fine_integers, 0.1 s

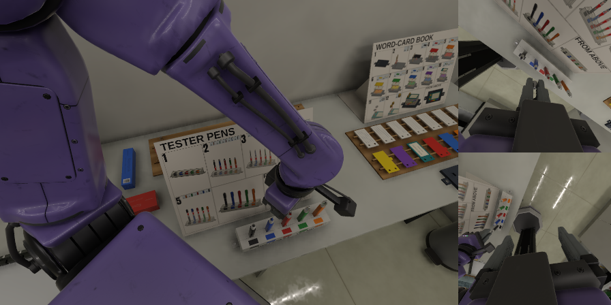R 381 -186 417, 0 0 -100, 0 -100 0, 94. L 323 61 209, 0 0 -100, 99 -15 0, 11. Base. Head 36 54. Camera 109 44 671, 47 35 -81, 59 -81 0
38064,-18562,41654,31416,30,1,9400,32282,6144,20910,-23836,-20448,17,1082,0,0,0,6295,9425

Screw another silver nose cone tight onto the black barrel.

38056,-18698,41642,31429,25,20,9400,32269,6040,20911,-23829,-20440,0,11,3,0,329,6265,9411
